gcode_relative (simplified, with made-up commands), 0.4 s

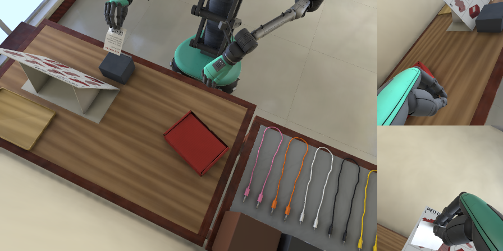R 593 -277 207, 87 26 -42, 44 0 90, 0, tips 14 40 124, 20 50 125, 4 53 124, -13 53 121, -28 49 109. L 640 159 174, -10 -6 -99, -83 55 5, 0, tips 16 -45 124, 21 -54 125, 4 -48 124, -13 -51 121, -27 -53 109. Base. Camera 1131 260 975, -32 -11 -94, -41 91 3

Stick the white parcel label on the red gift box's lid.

T1 G91 G1 X-2.8 Y0.6 Z3.7
